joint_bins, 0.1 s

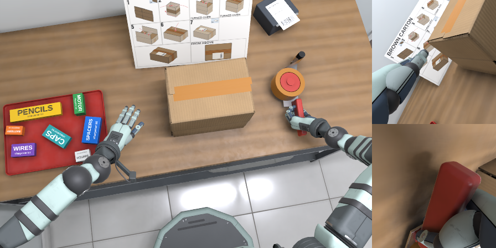R joints 109 49 -7 91 -41 1 -162, 518 -407 30, 81 -25 -53, 5 93 -37, 13, tips 14 26 104, 18 50 105, 4 55 105, -10 48 99. L joints 120 62 60 128 41 18 -58, 484 181 211, 15 -7 -99, -88 46 -16, 25, tips 46 -87 63, 23 -121 81, 4 -129 86, -14 -120 84. Torso joints 782. Base. Camera 231 59 1222, 25 -5 -97, -18 -98 1

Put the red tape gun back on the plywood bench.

127 128 128 127 128 128 128 0 128 128 128 128 128 128 128 128 128 128 128 128 128 128 128 128 128 128 128 78 128 128 128 128 128 128 128 128 128 128 128 128 128 128 128 128
